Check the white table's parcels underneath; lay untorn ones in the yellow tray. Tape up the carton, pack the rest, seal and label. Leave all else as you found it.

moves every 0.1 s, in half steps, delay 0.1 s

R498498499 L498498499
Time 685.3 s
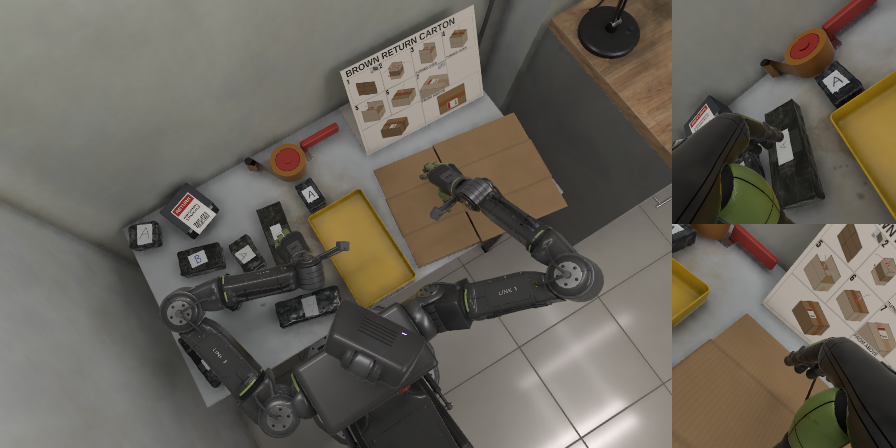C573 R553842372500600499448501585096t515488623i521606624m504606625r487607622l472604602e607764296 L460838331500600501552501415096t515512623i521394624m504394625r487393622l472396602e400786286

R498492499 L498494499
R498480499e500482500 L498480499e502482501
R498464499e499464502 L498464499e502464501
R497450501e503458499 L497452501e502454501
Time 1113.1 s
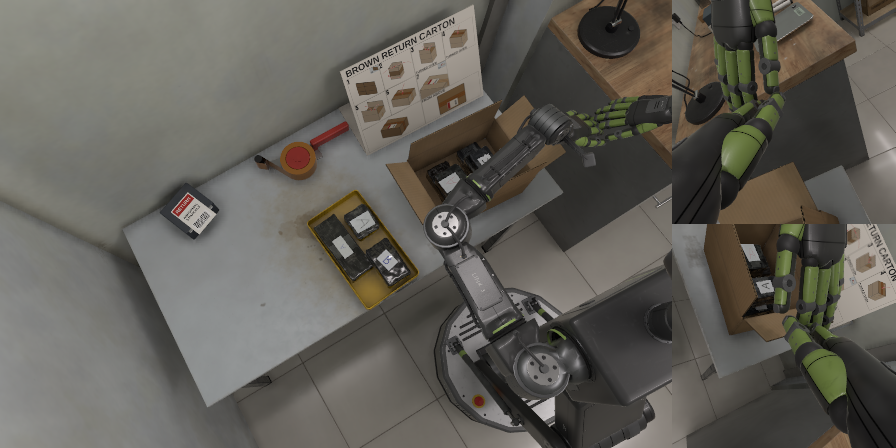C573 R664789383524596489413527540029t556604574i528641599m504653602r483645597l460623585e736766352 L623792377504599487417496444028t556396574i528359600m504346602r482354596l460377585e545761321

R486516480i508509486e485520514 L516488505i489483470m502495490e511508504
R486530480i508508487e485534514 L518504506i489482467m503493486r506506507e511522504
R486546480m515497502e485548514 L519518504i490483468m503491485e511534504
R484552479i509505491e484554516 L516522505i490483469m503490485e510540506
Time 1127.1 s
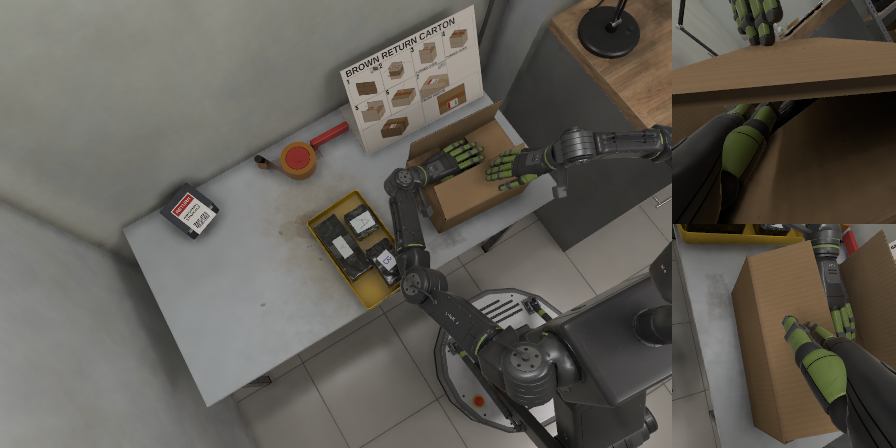C573 R609824369529595490409530529028t556604574i527644597m505651606r483644598l460623585e691787374 L567854390539589522421545459028t553395574i527357597m504346602r482355597l460377585e537810301

Rr500499501 L423468473t499500500
Rm499502497r502498502 L395474454t501500500m499502502
R499502495m499502497 L382482444t499500500m500499499
Rr501499500 L383482442498498499500t502501500e455472474
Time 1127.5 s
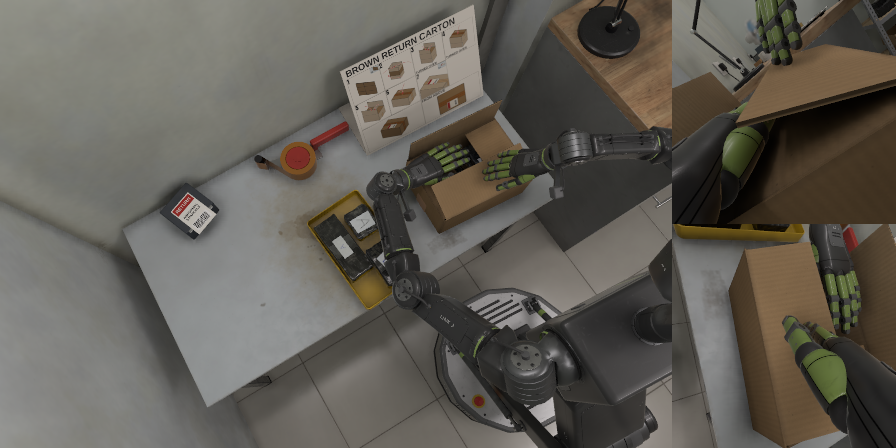C573 R609827370528596491409530530029t556604574i527644597m505653603r481643600l460623585e692788374 L553850385541589522421547459028t555396575i527357597m504348604r482355598l460377585e531808297

R500506496m499501498r500499500 L396470448497496501500t501500500
R502512497r500503495 L434446463497490505500t501500500
R502518497m499500500r500505494 L474424478495482509500
R503520495m499500500r500505493 L499414486493476508500
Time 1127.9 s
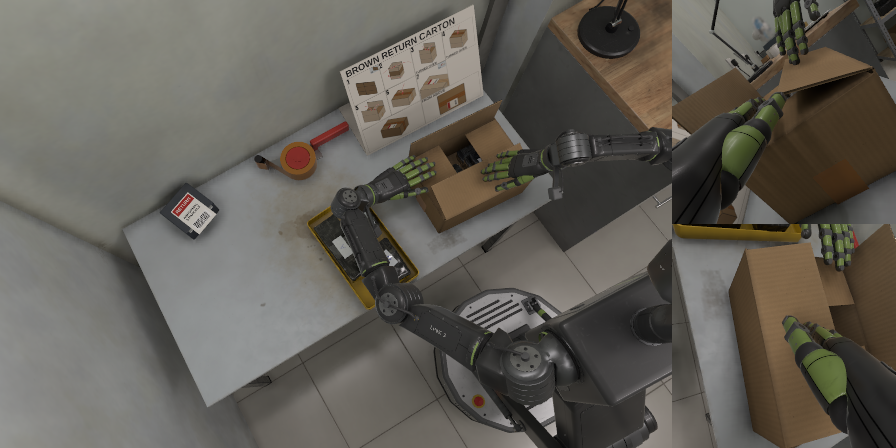C573 R608828370528596491409529530030t556604574i527644597m504654600r483641602l460623585e692789373 L531843375539589523423545455030t556396575i527357597m504347602r482355598l460377585e521803288

R503518495m499500500r500504494 L520412493494466506500t501500500
R502516497r500503494 L538412499494458506500e462474438
R502514497m500497504r500503494 L548414510487454502500e468460467
Rm501496505r500503494 L549424531470452496500t499500500
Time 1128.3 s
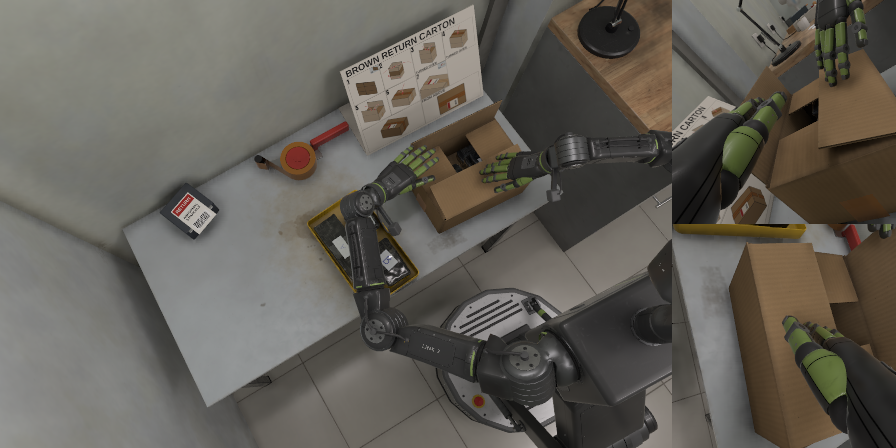C573 R608831370528596491409529530031t556604574i527644597m503656598r482644599l460623585e692790373 L534824373527593526434538435030t557397574i527357597m504347602r482355598l460377585e511799274

R502506497r500499499 L547440554453452489500t498499500
Rm502496505r500501498 L543454572440454483500
Rm502496506r500500499 L539468576434456482500t499500500
Rm502497504r500502496 L535472570437460484500
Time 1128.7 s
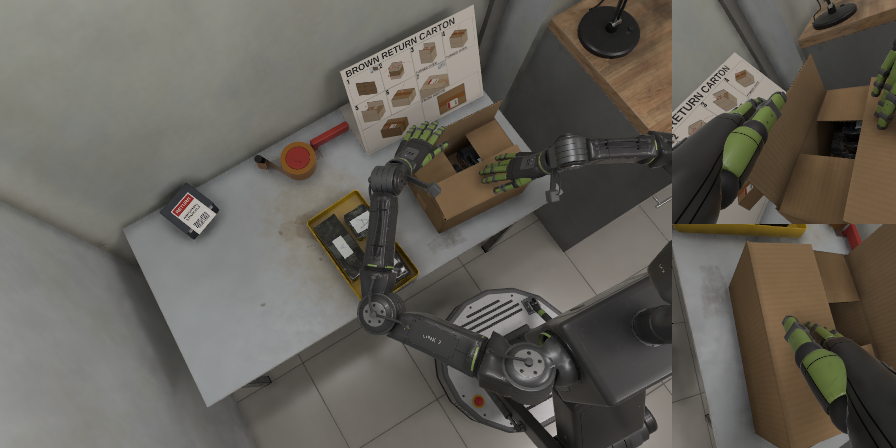C573 R608832370527596491409529530031t556604574i527644597m503655599r483643601l460623585e692791373 L543811383528596504464515408029t556396574i527357597m504347602r482355598l460377585e513787287

Rm502496505 L536482545448464486500
Rm502497504 L540506491474476494500t500499500
Rm502495505 L542528441498488503500
Rm501495505 L535536416515494509500e442536417
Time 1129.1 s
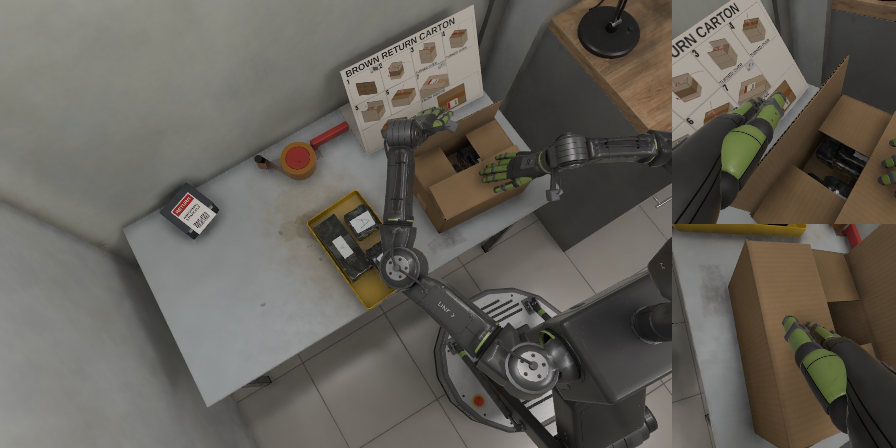C573 R609832370527596491409529530031t556604574i527644597m505656599r483642601l460623585e692791373 L552809391540589479488482402030t556397574i527357597m504347602r482355598l460377585e522779304

Rm501494506 L532534414526498511500
L531542416530502513500
Rm502495506 L533570413535502516500
Rm501495506 L535592414536502517500
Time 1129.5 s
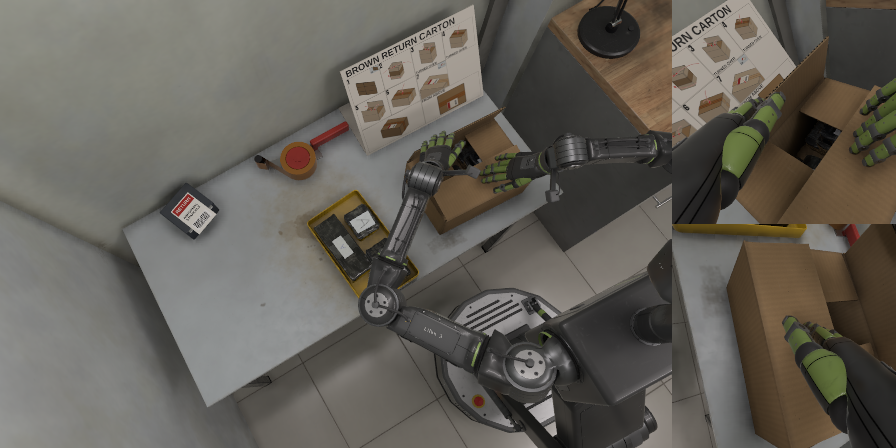C573 R608832370527596491409529530030t556604574i527644597m505654600r483642601l460623585e692791373 L558817375531595496492498400030t556396574i527357597m504345600r482355597l460376584e511787284

Rm500494507 L527598430531502514500
Rm499494507 L515590455524500510500m500503504l500502502
L506576474517500507500
L503562483510500506500m499504505l499502503
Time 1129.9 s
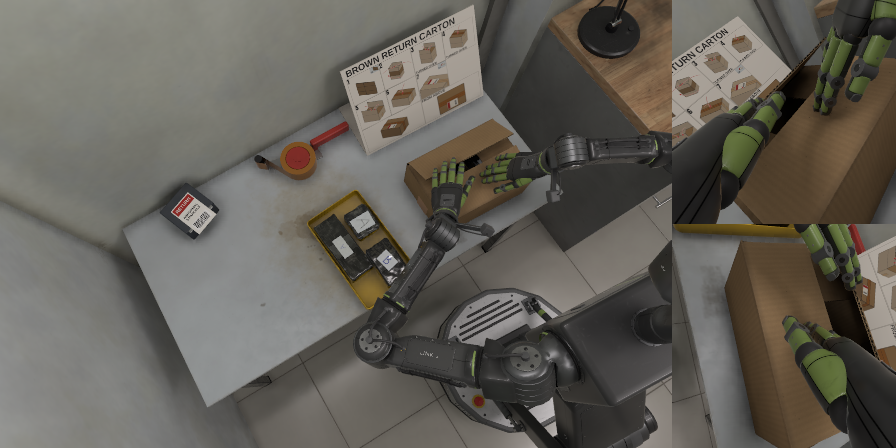C573 R608832370527596491409529530030t556604574i527644597m506654601r483642601l460623585e692791373 L564835362520596522490524403030t556396574i527357597m505344599r483354596l461376584e508798264

Rm498495506 L501550487509500505500m499503504r499502503l499502503
L499540490505498503500m499504505
L499524495r499503504l500504504
Rm498496504 L498510499497498501500m499505505l500505504
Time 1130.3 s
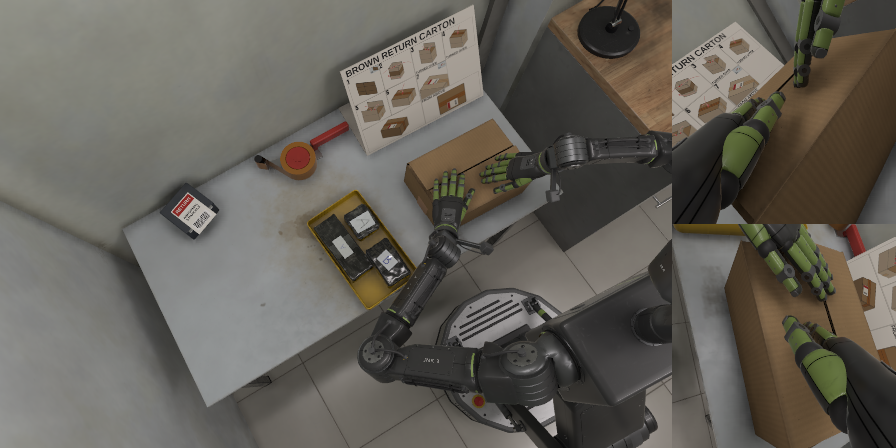C573 R608832370527596491409529530030t556604574i527644597m505654602r483642601l460623585e692791373 L564845360516594530488532406030t556396574i527357597m505345601r482354596l460377585e511805258

L498506499r500504504l500503503
Lr500504504l499500499
Rm498495505 Lm499502501r500503503l500500499
R503498495 L498504499i499500500r500501501l500499498
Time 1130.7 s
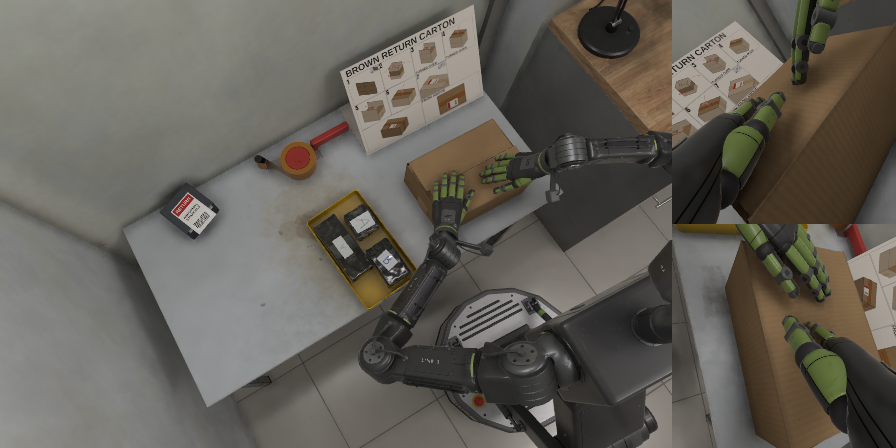C573 R608832370528596491409529529030t556604574i527644597m505654602r483642601l460623585e692791373 L564846360516594530488532406029t556396574i527357597m504348603r482356598l460379587e511805258

R505478496 L498492499
R504452498 L498478499r500501501l500499500
R501418498501502498500 L497460501m500501502e488476512
R499394502503504502500m501503497 L497444501l500499500
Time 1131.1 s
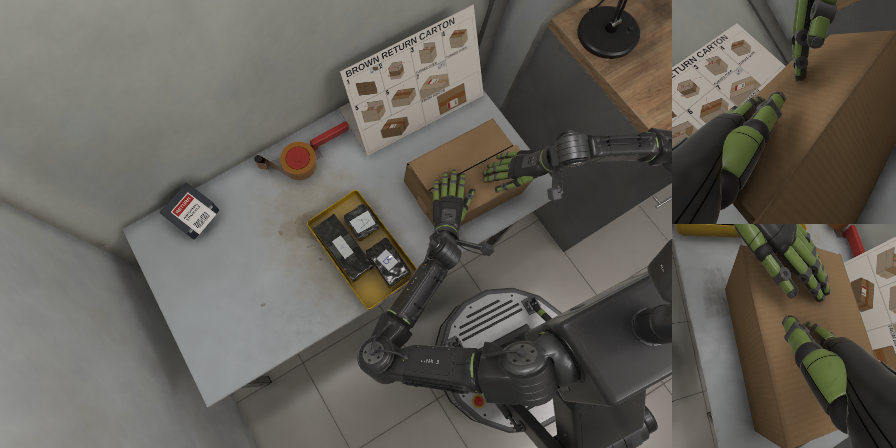C573 R609828370529595490409530530028t556604574i527644597m503649606r483642601l460623585e691789373 L564843359516594530489532406029t556396574i527356596m503347602r482355598l460378585e510804258

R494398515514514511500m501504496 L497436501
R488414528525524517500m501504496e502458508 L499432502i499501501m501502502r500501500
R487428539532532524500e504464505 L496434507499500502500m501500500
R483438544539536528500 L486440515503498502500m501499498r500499499l500500499
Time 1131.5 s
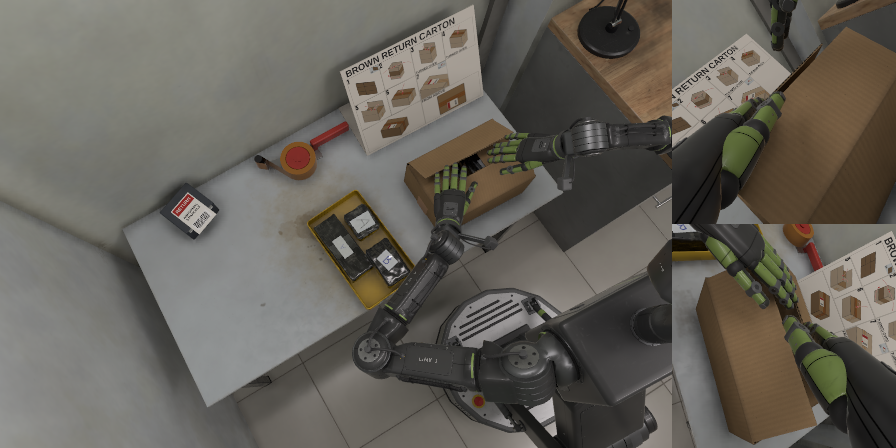C573 R606807374521598498411520542029t556604574i527644597m504653603r483642601l460623585e690779376 L563830360516594529489531406028t556396574i526357597m504348604r482356599l460377585e507797261

R481448547541536529500 L476448525505498503500m500498498
R480454546540536531500 L466454534507496504500i501500500l500500499
R479462548542538532500 L463462539507496504500l501500500
R479470548543538530500 L462468540509496505500l500500501
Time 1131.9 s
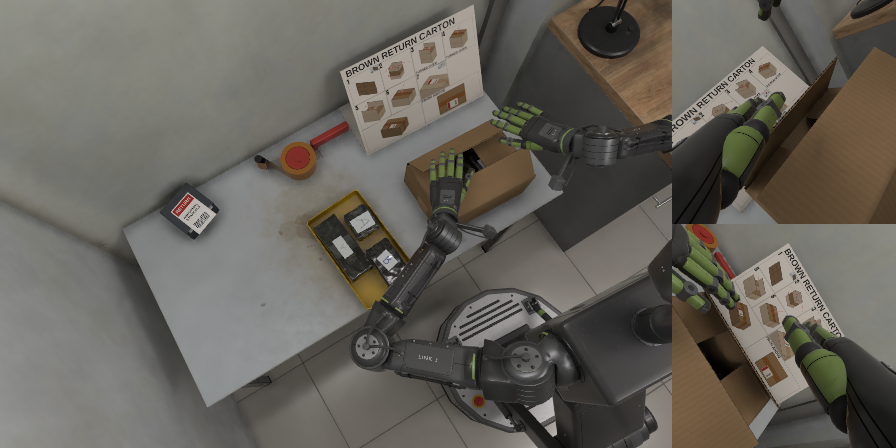C573 R601795385502597524426485565030t556604574i527644597m504653602r483642601l460623585e689776377 L558819365513594532490534406029t556396574i526357597m504347602r482355598l460377585e506793264

R480476546541536529500 L458476543509496505500
R478480545541536529500 L456484544510496503500
R476488549543538530500 L456494544511496504500
R476496549543538530500e446522496 L457502545510494506500
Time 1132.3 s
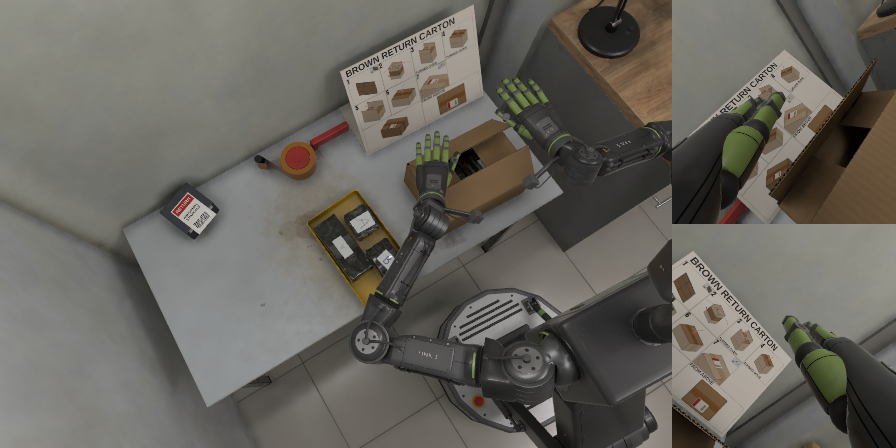C573 R596789397492584554454449573030t556604574i527644597m504653602r483642601l460623585e682779377 L549814375510592538492539408029t556396574i527357597m504347602r482355598l460377585e506791267

R476502549541538529500 L458512543509494505500
R479504548539536528500 L460518539509496505500
R483504536532528521500 L470518531507498504500e505504512
R490502522521518515500 L482512519505498503500
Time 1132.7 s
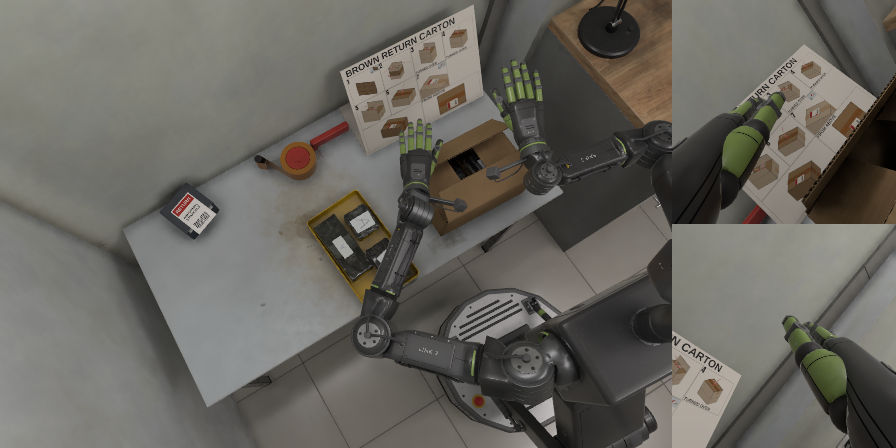C573 R590788409495562578488422561030t556604574i527644597m504653602r483643601l460623585e670785375 L539816385505589545493545411029t556396574i527357597m504347602r482355598l460377585e508793270

R497498510511510509500 L492502509
R502498501505504503500
R503498499
L504498498
